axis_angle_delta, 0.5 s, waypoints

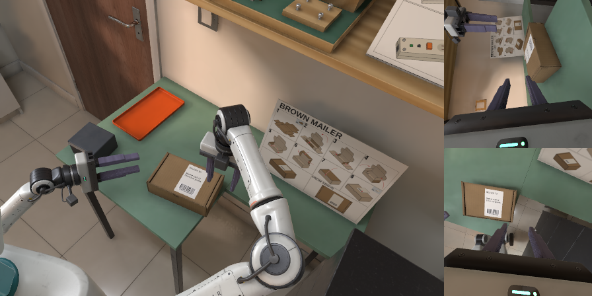R 481 -329 213, 0 1 -100, -19 -98 -1, 60. L 520 -45 139, 58 -80 -15, -20 4 -98, 44. Base. Camera 20 -360 955, 61 6 -79, 21 -97 9

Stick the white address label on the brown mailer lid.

right position: 0.0 0.0 -0.1; rotation: -0.87 0.46 -0.18 0.3
left position: -1.1 3.2 2.4; gripper: 6.0
